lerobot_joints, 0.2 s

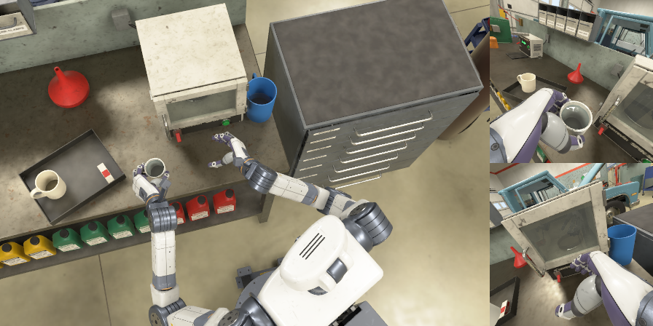R joints 20 14 -33 124 -13 -82 102, 568 -73 201, 60 56 -57, 68 -73 -1, 79, tips 15 0 125, 21 94 126, 4 95 125, -13 95 122, -27 94 107. L joints 31 23 -22 116 20 -76 83, 619 120 238, 40 -65 -64, -85 -52 0, 51, tips 16 -12 124, 22 -78 126, 4 -78 126, -12 -72 122, -28 -73 109. Torso joints 791. Base. Camera 53 276 1794, 25 -24 -94, -63 -78 3
{"right_j1.pos": 20.2, "right_j2.pos": 13.6, "right_j3.pos": -33.0, "right_j4.pos": 124.3, "right_j5.pos": -12.7, "right_j6.pos": -81.8, "right_j7.pos": 102.5, "right_grip.pos": 83, "right_thumb_x.pos": 14.8, "right_thumb_y.pos": -0.3, "right_thumb_z.pos": 124.7, "right_index_x.pos": 20.6, "right_index_y.pos": 93.9, "right_index_z.pos": 125.9, "right_middle_x.pos": 4.1, "right_middle_y.pos": 94.6, "right_middle_z.pos": 125.4, "right_ring_x.pos": -12.7, "right_ring_y.pos": 94.8, "right_ring_z.pos": 121.6, "right_little_x.pos": -27.2, "right_little_y.pos": 94.2, "right_little_z.pos": 107.3, "left_j1.pos": 31.0, "left_j2.pos": 23.0, "left_j3.pos": -22.0, "left_j4.pos": 116.1, "left_j5.pos": 19.5, "left_j6.pos": -76.4, "left_j7.pos": 83.1, "left_grip.pos": 53, "left_thumb_x.pos": 15.9, "left_thumb_y.pos": -11.9, "left_thumb_z.pos": 124.4, "left_index_x.pos": 21.5, "left_index_y.pos": -78.2, "left_index_z.pos": 125.6, "left_middle_x.pos": 4.0, "left_middle_y.pos": -77.8, "left_middle_z.pos": 125.9, "left_ring_x.pos": -12.4, "left_ring_y.pos": -71.9, "left_ring_z.pos": 121.7, "left_little_x.pos": -27.8, "left_little_y.pos": -72.5, "left_little_z.pos": 109.2, "t1.pos": 790.6, "forward.pos": 0.0, "left.pos": 0.0, "turn_left.pos": 0.0}

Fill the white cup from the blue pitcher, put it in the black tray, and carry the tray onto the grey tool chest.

{"right_j1.pos": 20.2, "right_j2.pos": 13.7, "right_j3.pos": -33.0, "right_j4.pos": 124.6, "right_j5.pos": -12.7, "right_j6.pos": -81.9, "right_j7.pos": 102.4, "right_grip.pos": 83, "right_thumb_x.pos": 14.9, "right_thumb_y.pos": -0.1, "right_thumb_z.pos": 124.4, "right_index_x.pos": 20.6, "right_index_y.pos": 93.9, "right_index_z.pos": 125.8, "right_middle_x.pos": 4.1, "right_middle_y.pos": 94.8, "right_middle_z.pos": 125.3, "right_ring_x.pos": -12.7, "right_ring_y.pos": 94.6, "right_ring_z.pos": 121.7, "right_little_x.pos": -27.7, "right_little_y.pos": 96.1, "right_little_z.pos": 107.2, "left_j1.pos": 31.1, "left_j2.pos": 23.1, "left_j3.pos": -21.9, "left_j4.pos": 116.4, "left_j5.pos": 19.6, "left_j6.pos": -76.6, "left_j7.pos": 83.1, "left_grip.pos": 38, "left_thumb_x.pos": 17.3, "left_thumb_y.pos": -34.8, "left_thumb_z.pos": 120.5, "left_index_x.pos": 21.0, "left_index_y.pos": -65.2, "left_index_z.pos": 123.6, "left_middle_x.pos": 3.7, "left_middle_y.pos": -68.2, "left_middle_z.pos": 124.0, "left_ring_x.pos": -11.9, "left_ring_y.pos": -69.4, "left_ring_z.pos": 120.8, "left_little_x.pos": -27.7, "left_little_y.pos": -72.4, "left_little_z.pos": 109.2, "t1.pos": 790.6, "forward.pos": 15.1, "left.pos": -7.7, "turn_left.pos": 5.9}
